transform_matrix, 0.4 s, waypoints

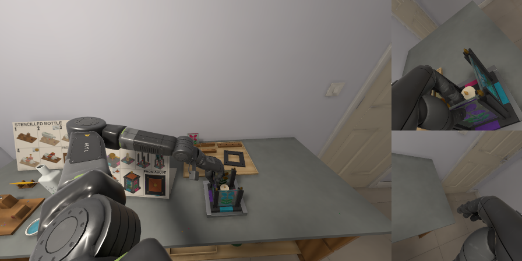R 417 -127 521, 0 0 -100, 100 0 0, 96, tips 15 -12 123, 21 106 124, 4 106 125, -13 107 122, -28 104 102. L 374 257 142, 5 -6 -100, -80 59 -8, 0, tips 14 -39 124, 24 -51 126, 7 -54 125, -10 -43 56, -22 -42 51. Base. Head 44 31. Camera 74 64 630, 59 59 -54, 70 -72 -2
right matrix: 0.000 1.000 0.003 0.417 1.000 0.000 0.001 -0.127 0.001 0.003 -1.000 0.521; gripper: 0.096; thumb: 0.015 -0.012 0.123; index: 0.021 0.106 0.124; middle: 0.004 0.106 0.125; ring: -0.013 0.107 0.122; little: -0.028 0.104 0.102
left matrix: -0.594 -0.803 0.050 0.374 -0.804 0.591 -0.063 0.257 0.021 -0.077 -0.997 0.142; gripper: 0.000; thumb: 0.014 -0.039 0.124; index: 0.024 -0.051 0.126; middle: 0.007 -0.054 0.125; ring: -0.010 -0.043 0.056; little: -0.022 -0.042 0.051
base: 0.000 0.000 0.000
head: 0.770 0.549

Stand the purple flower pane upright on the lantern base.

right matrix: 0.000 1.000 0.003 0.417 1.000 0.000 0.003 -0.127 0.003 0.003 -1.000 0.522
left matrix: -0.594 -0.803 0.052 0.374 -0.804 0.591 -0.063 0.258 0.019 -0.079 -0.997 0.140; thumb: 0.016 -0.045 0.122; index: 0.023 -0.048 0.124; middle: 0.006 -0.052 0.124; ring: -0.011 -0.042 0.056; little: -0.021 -0.042 0.051
